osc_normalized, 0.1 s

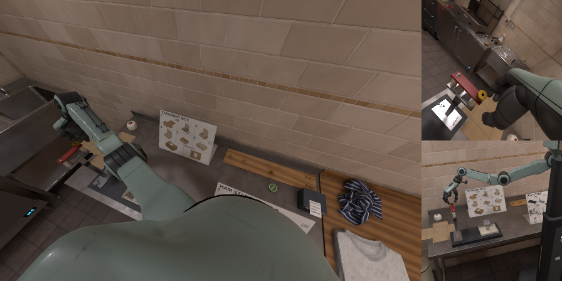R 232 808 352, 0 3 -100, -26 96 3, 39, tips 19 27 149, 31 85 150, 8 84 150, -13 48 80. Base. Head 24 53. Camera 102 28 913, 55 25 -80, 41 -91 0

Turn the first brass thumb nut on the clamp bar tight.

[-0.102, -0.039, 0.001, 0.000, 0.000, 0.000, 0.32, 0.000, 0.000, 0.000, 0.000, 0.000, 0.000, 0.000, 0.000, 0.000, 0.000, 0.000, 0.000, 0.000, 0.000, 0.000, 0.000, 0.000]
